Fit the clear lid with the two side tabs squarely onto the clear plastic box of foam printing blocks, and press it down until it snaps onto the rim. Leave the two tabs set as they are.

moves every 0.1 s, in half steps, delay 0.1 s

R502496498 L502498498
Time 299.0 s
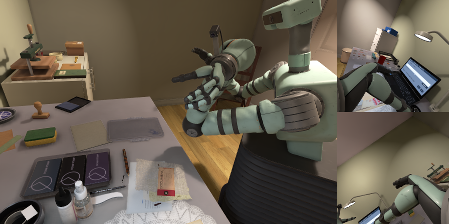C529 R545542468477486404412461527081t513490603i518589604m503590605e627607521 L510535339408534481477493597080t513510603i518411604m503411605e532589390

R504488498e503484508 L504488498e518488536
R506472495500500502500e512456517 L506472497502500502500e551452595
R508462497e517440512 L508462499e580426618
R506466499e514450502 L506468499e590426604
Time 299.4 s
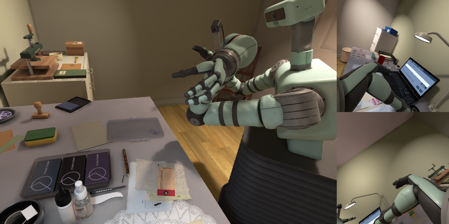C529 R546537467477486404412460527081t513490603i518589604m503590605e630598524 L510530339408534482478492597080t513510603i518411604m503410605e541577406

R500484500e508472497 L500486500e582440585
R494500499500500498500e502492498 L494500501498500498500e552468555
Re498500500 Le520492522
R498498498
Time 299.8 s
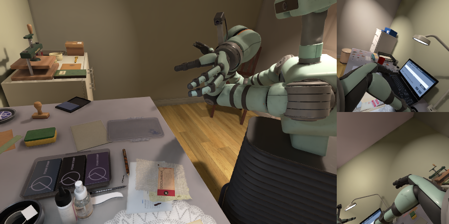C529 R545536468477485404412461527081t513490603i518589604m503590605e631594524 L510529339408534481478493597080t513510603i518411604m503410605e553568418

L502498498500498500500
hold
L498502504498504498500
L486512516491510495500e507536491
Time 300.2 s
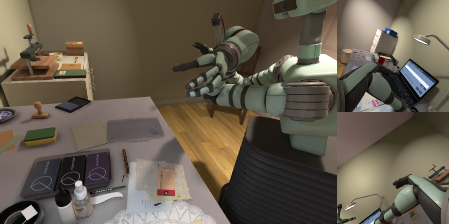C529 R545535468477485404412461527081t513490603i518589604m503590605e631594524 L509530341408535482479495598080t513510603i518411604m503410605e553569419

L475522531485516492500e512564479
L464532542481520488500e517576472
R502496498 L461536547478524486500e520578466
L461538551478526484500e520574460
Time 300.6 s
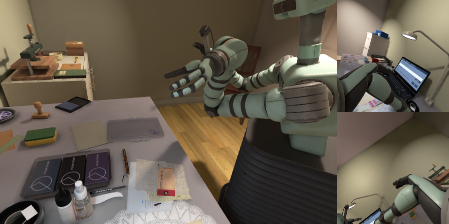C529 R545536468477486404412461527081t513490603i518589604m503590605e631594524 L501538351410542490495512599080t513510603i518411604m503410605e556584413

L459538551478526484500e519568456
L459538551476526485500e515562450
L459538551476526485500e508556447
L459538551478526484500e504548445
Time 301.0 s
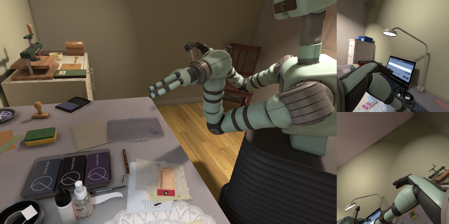C529 R545536468477485404412461527081t513490603i518589604m503590605e631594524 L493546361414550497513528595080t513510603i518411604m503410605e560598402

L457538551478528486500e500540444
L459538551478528486500e496534442
L459538553478526484500e491528439
L458538553476526485500e487520437
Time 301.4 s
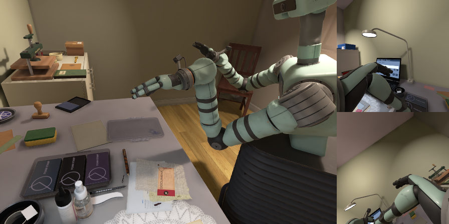C529 R545535468477486404412461527081t513490603i518589604m503590605e631594524 L482557375421562504537542583080t513510603i518411604m503410605e559606389

L459540551476528485500e483514437
L459542551478528484500e477508438
L458542553478526484500e471500437
L458542553478526486500e472494445
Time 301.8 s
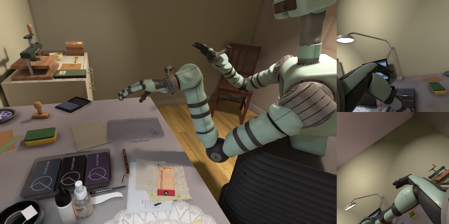C529 R545536468477486404412461527081t513490603i518589604m503590605e631594524 L473567388431572506557550565080t513510603i518411604m503410605e554608376

L457544551478526484500e476490462
L458546553478528484500
L458546555478528486500
L458546555476526486500
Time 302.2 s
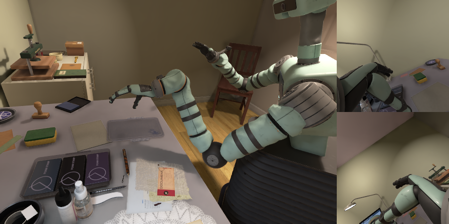C529 R545536468477486404412461527081t513490603i518589604m503590605e631594524 L464578398440579506572552546080t513510603i518411604m503410605e550605370

L458546553476526485500
L458548553478526484500
L458548555478526486500
L459546553478526486500e466464500
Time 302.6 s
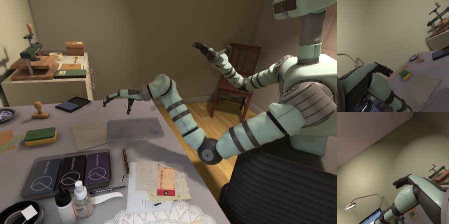C529 R545536468477486404412461527081t513490603i518589604m503590605e631594524 L454592412452587500586548518080t513510603i518411604m503410605e544600370

L466536542483522488500
L475524529489516491500
L486512518494510497500
L495500507
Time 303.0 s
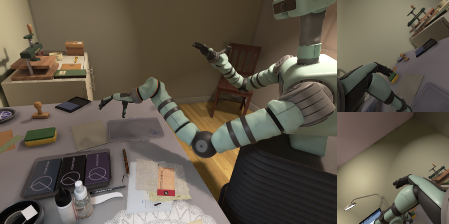C529 R545536468477485404412461527081t513490603i518589604m503590605e631594524 L449598418456590497590544506080t513510603i518411604m503410605e540595371

L500494500500502500500
hold
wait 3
L504494500
L504492500
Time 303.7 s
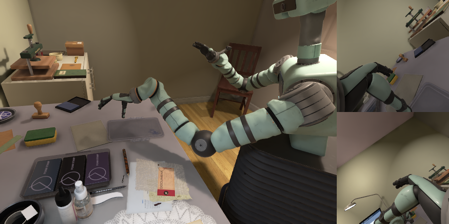C529 R545536468477485404412461527081t513490603i518589604m503590605e631594524 L449597418457590497590544505080t513510603i518411604m503410605e539595371

hold
hold
hold
L483506492
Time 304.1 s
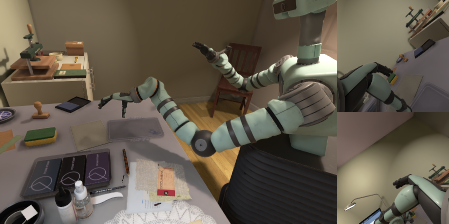C529 R545536468477485404412461527081t513490603i518589604m503590605e631594524 L449597418457590497590544505080t513510603i518411604m503410605e539595371

L462514484
L445522478
L433528475
L431530475
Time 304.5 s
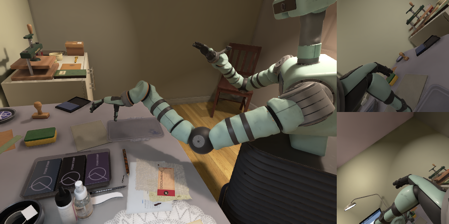C529 R545536468477486404412461527081t513490603i518589604m503590605e631594524 L437603414457590497590543505080t513510603i518411604m503410605e535589370

L439528475
L460526482
L479524488
L493520495
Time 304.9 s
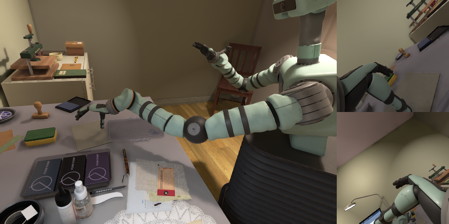C529 R545536468477486404412461527081t513490603i518589604m503590605e632594524 L427610410457590497590543505080t513510603i518411604m503410605e531581373

L500514498
L504512498
L504510500
hold
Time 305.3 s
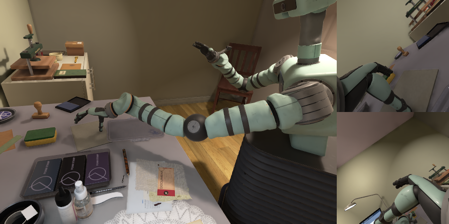C529 R546535468477485404412461527081t513490603i518589604m503590605e631594524 L427612410457590498590544505080t512510604i518411604m503410605e531581374

L502510498
hold
Lt502502499
L504508496
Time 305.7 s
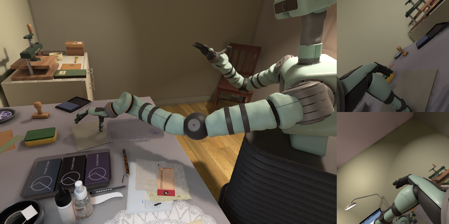C529 R545535468477485404412461527081t513490603i518589604m503590605e631594524 L427612410457590498590543505080t512509604i518411604m503410605e531580374

L502500498t502503499
L502492500
L512492503t502503500
L526492503
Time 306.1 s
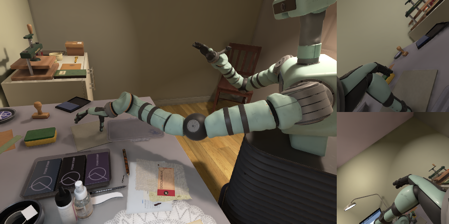C529 R545536468477486404412461527081t513490603i518589604m503590605e631594524 L427612411457590497590543505080t513512603i518411604m503410605e531582373

L533492504t500499500
L535494504t499498501
L541498510
L550498513e519532488
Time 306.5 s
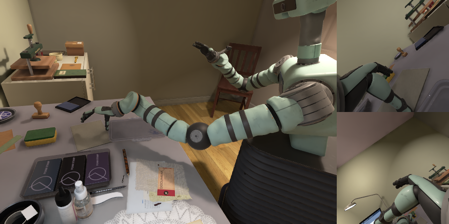C529 R545535468477486404412461527081t513490603i518589604m503590605e631594524 L436611413456590498590544505080t513510603i518411604m503410605e535589370

L556496512
L558498512
L560498514
L558498514
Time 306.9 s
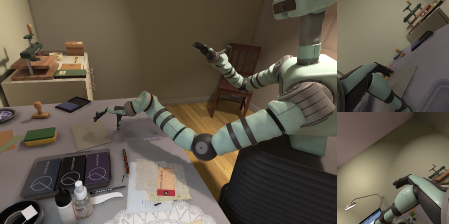C529 R545535468477486404412461527081t513490603i518589604m503590605e631594524 L447611416456590498590544505080t513510603i518411604m503410605e541598368

L548498513
L537494510
L529480505500500502500
L528468503501500506500
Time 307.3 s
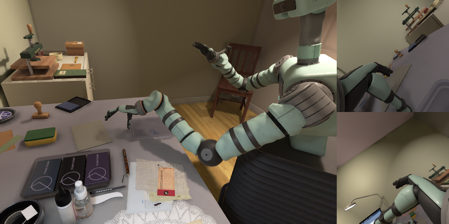C529 R545535468477485404412461527081t513490603i518589604m503590605e631594524 L456609418456590498589544505080t513510603i518411604m503410605e546603368

L555472508500500514500e526522495
L586484515498498520500e547540489
L601492519499500524500e559546488
L605494519499500526500e561544487
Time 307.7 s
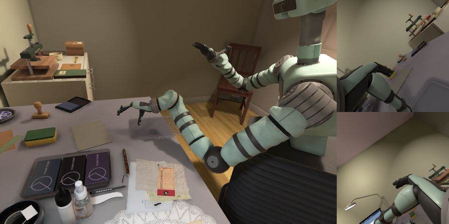C529 R545535468477485404412461527081t513490603i518589604m503590605e631594524 L475605421441581497581559505080t513510603i518411604m503410605e556611366

L605494519499500526500e559536489
L605496521499500526500e557532492
L605494519497500526500e555526492
L603494519497500525500e552522494
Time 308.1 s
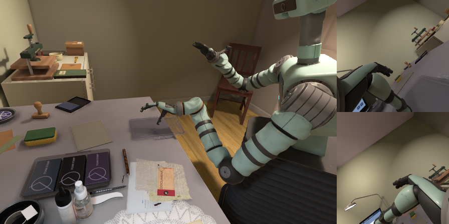C529 R545535468477485404412461527081t513490603i518589604m503590605e631594524 L498603426426567496567574504080t513510603i518411604m503410605e569618363

L603496519499500524500e550518495
L605496519499500526500e546516497
L605494519499500526500e544514499
L598502517497500526500e540510500
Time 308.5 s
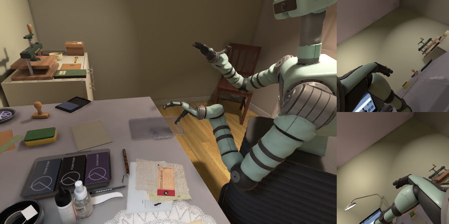C529 R545536468477485404412461527081t513490603i518589604m503590605e631594524 L517602429416554496554584504080t513511603i518411604m503410605e580622362

L576528510497500526500e533508488
L548556501499500524500e524506481
L526558495500500518500e514502484
L510542495499500510500
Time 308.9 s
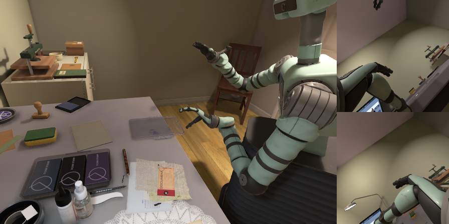C529 R545535468477485404412461527081t513490603i518589604m503590605e631594524 L529612430407537495537593503080t513511603i518411604m503410605e586623358

L504522498498500504500
hold
L500498498
hold
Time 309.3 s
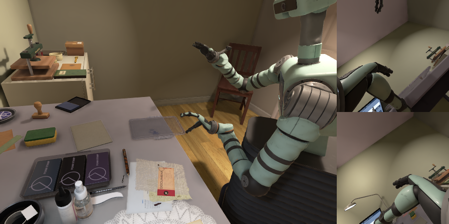C529 R545535468477485404412461527081t513490603i518589604m503590605e631594524 L529614430407536495536593502080t513511603i518411604m503410605e587623358

hold
hold
hold
L500498498
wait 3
Lt501495501i500502500m500513500
Lt502490501i501512503m500520500
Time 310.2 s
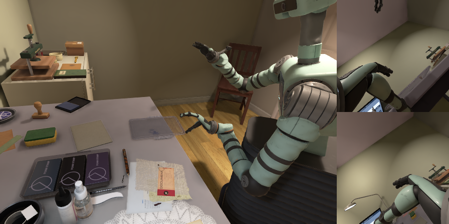C529 R545535468477485404412461527081t513490603i518589604m503590605e631594524 L529614430407536495536593502080t513510603i518411604m503411605e587623358

Lt502492501i501520504m499516502
Lt501500500i502520502m500519497
Lt499505499i501520500m500519495
Lt499502499i499520498m501518494
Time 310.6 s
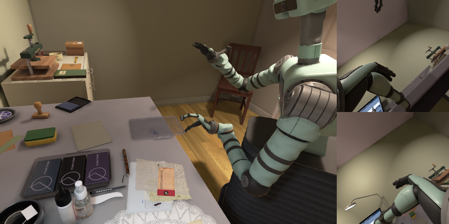C529 R545535468477485404412461527081t513490603i518589604m503590605e631594524 L529614430407536495536593502056t515504605i519433608m503436605e587623358

Lt500496499i498519496m501517492
Li498519494m501516491
Lt501496500i499515494m500514490
Li499511494m500512491
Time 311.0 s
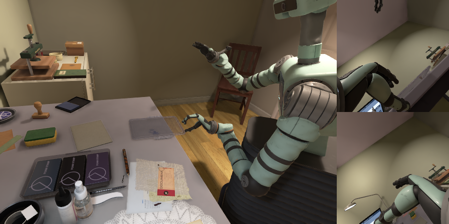C529 R545535468477485404412461527081t513490603i518589604m503590605e631594524 L529614430407536495536593502028t515501604i518459602m504460593e587623358

Li499507495m500509494
Li500505495
L500498498i500504495
L487498495i500503495
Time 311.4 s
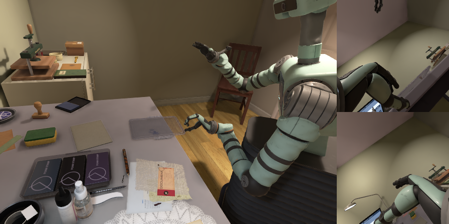C529 R545535468477485404412461527081t513490603i518589604m503590605e631594524 L529614430407536495536593502019t515500604i517467596m504469587e587623358

L475496493i500503495
L471496491i500503495
L471496491500498500500i500502495
L473498491
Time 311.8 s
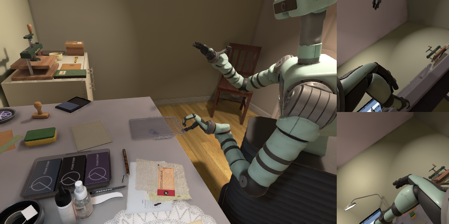C529 R545536468477485404412461527081t513490603i518589604m503590605e631594524 L523614429407536494536593502017t515500604i517471589m504469587e583623357

L477498492
L487496493
hold
hold
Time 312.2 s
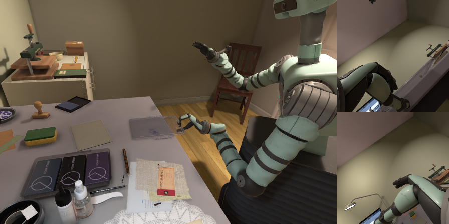C529 R545535468477485404412461527081t513490603i518589604m503590605e631594524 L519614427407536494536593502017t515500604i517472587m504469587e582622356

hold
Lt501491501m500501498
Lt502480501
Lt503471500
hold
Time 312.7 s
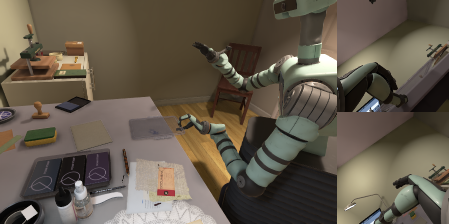C529 R545535468477485404412461527081t513490603i518589604m503590605e631594524 L519614427407536494536593502000t517483606i517472587m504470585e582622356

Lt500480497
Lt496477494i499504496
Lt497475493i498507494m500501498
Lt498475493i497510492
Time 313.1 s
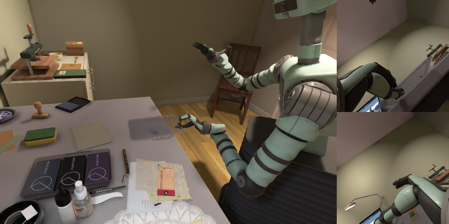C529 R545535468477485404412461527081t513490603i518589604m503590605e631594524 L519614427407536494536593502000t516477606i517468588m504469585e582622356

Li498510493m501503497
Lm501504496
L500498500500500500500
hold
hold
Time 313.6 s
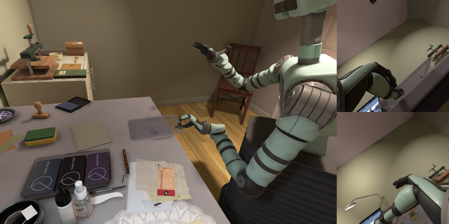C529 R545535468477485404412461527081t513490603i518589604m503590605e631594524 L519614428407535494535593503000t515477606i516469589m505469585e582622357

L502478498
L502458498
L500450498i500506496m499502500
L496446496i501508493e478496504
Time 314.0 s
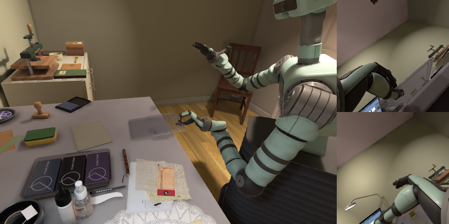C529 R545535468477485404412461527081t513490603i518589604m503590605e631594524 L519607428407536494536593502000t515478606i516469589m505469585e581622357

L487442493i502509490m499503499e472492503
L477438490i502511487m500504498e470490503
L464432482i501511487m500505497e462486500
L451428471i499510487m501506496e453484493
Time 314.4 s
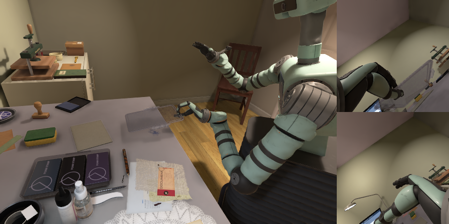C529 R545535468477485404412461527081t513490603i518589604m503590605e631594524 L514594425407536494536593502000t513478606i517470588m504469586e574620357

L442444452502500500500e459482472
L442464432502498500500e468482449
L445482418i499503499m500501498e480480432
L448494413502498502500i498505498m501501497e490480425
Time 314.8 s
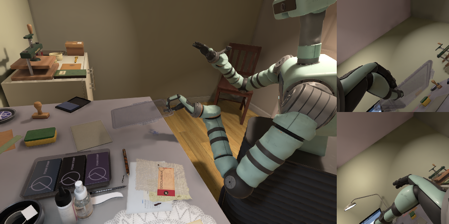C529 R545535468477485404412461527081t513490603i518589604m503590605e631594524 L499586409407537494537593504000t512478606i517470588m504469586e567616346

L448498411502498500500i497507497m501501496e494478426
L448500413502498500500i496509494m501504495e496474428
L448498413502496500500i497510491m501507494e497470432
L450498413502496500500i499511488m500509494e499466436
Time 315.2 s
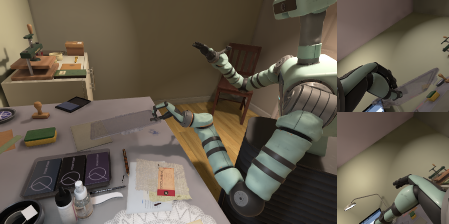C529 R545535468477486404412461527081t513490603i518589604m503590605e631594524 L487586390408538493537593506000t510479606i516471589m505468584e566610329

L450498413502498500500e501466437
L450500413502498500500e502464441
L448502413502498500500e500462448
L448504415502498500500e501462456
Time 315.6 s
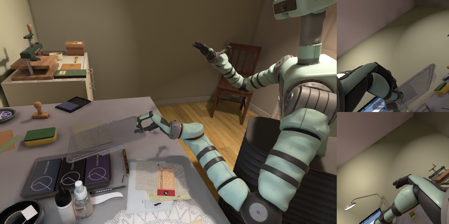C529 R545535468477486404412461527081t513490603i518589604m503590605e631594524 L476587373408538493538592507000t511480606i516472588m505470584e567601315

L451510421e500468464
L454516429500498500500e499474474
L464516448e496482486
L478512466e495490494
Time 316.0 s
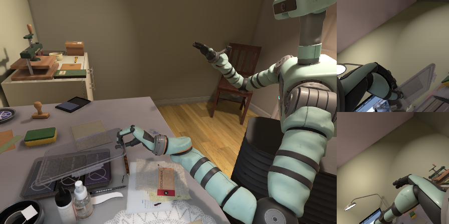C529 R545535467477486404412461527081t513490603i518589604m503590605e631594524 L466590357408539492538592508000t511480606i516472588m505470584e567595308

L492506483
L500498496
hold
hold
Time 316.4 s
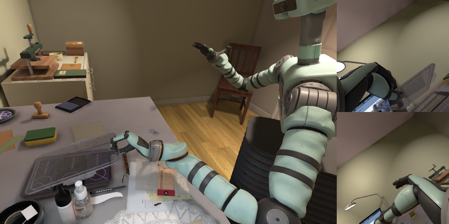C529 R545535467477486404412461527081t513490603i518589604m503590605e631594524 L464592355408539492538592508000t511480606i516472588m505470584e567594308

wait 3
L504496502
hold
L502496502
hold
hold
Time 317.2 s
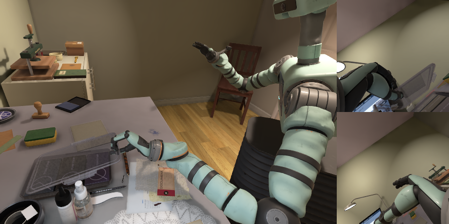C529 R545535467477486404412461527081t513490603i518589604m503590605e631594524 L465592356408539492538592508000t511480606i516472588m505470584e567595308

L504500500506504499500
L506504499510506499500
L506504499510506499500
L506506499510506499500
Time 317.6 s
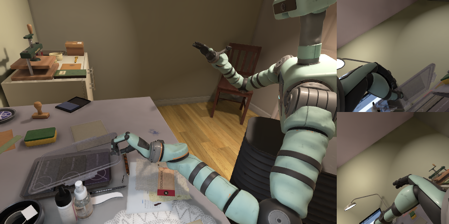C529 R545535467477486404412461527081t513490603i518589604m503590605e631594524 L465593356408540498540591513000t511480606i516472588m505470584e568595307

L504510502506506499500
L502510502
L502506500
hold
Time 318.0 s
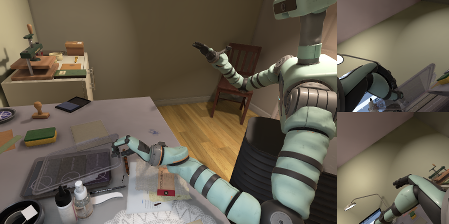C529 R545535467477486404412461527081t513490603i518589604m503590605e631594524 L465596356409540501540591513000t511480606i516472588m505470584e569595307

hold
hold
L502498500502500500500t502494499i501479516m499480521
Lt502493498i501485514m499483520
L502498500t503481493i500495507m499490512
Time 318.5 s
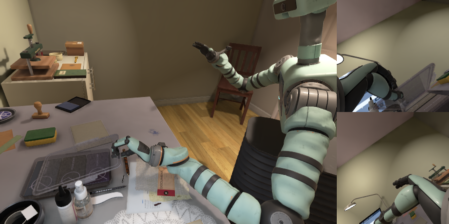C529 R545535467477486404412461527081t513490603i518589604m503590605e631594524 L465596356409541501541590514001t512477606i517464597m504463596e569596307

L502500500t500511500i501486505m500488504
L502502502498500498500t500511500i501480504m500484502
L502502502498500496500t500515501i501476504m500483503
L502506500497498494500t500509499i500487501m500489501
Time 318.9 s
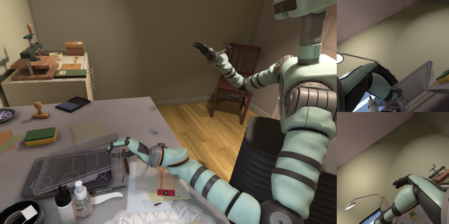C529 R545535467477486404412461527081t513490603i518589604m503590605e631594524 L465597356409542501542590513028t513482605i518441605m504442605e569596307

L500512500495498490500t500507500i500496500
L500514500494498487500t500501500e488490497
L500512502494498487500t500498500
L500512502494498487500
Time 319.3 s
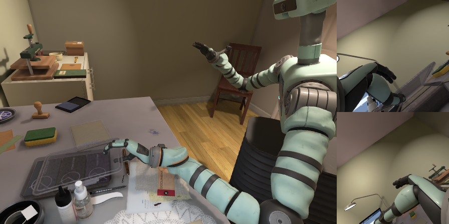C529 R545536467477486404412461527081t513490603i518589604m503590605e631594524 L465601356413549498548587511038t513488604i518436605m504437605e568594307

L500512500494498487500t500497500
L500514500494498487500
L500514500494498487500
L500514500494498487500
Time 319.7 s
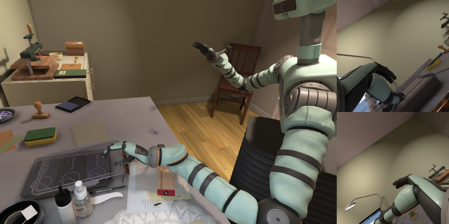C529 R545535467477486404412461527081t513490603i518589604m503590605e631594524 L465605356418557494557582508036t513485604i518436605m504437605e566593307

L500512500497498488500
L500512502499500490500
L500512502499500492500
L500512500499500494500
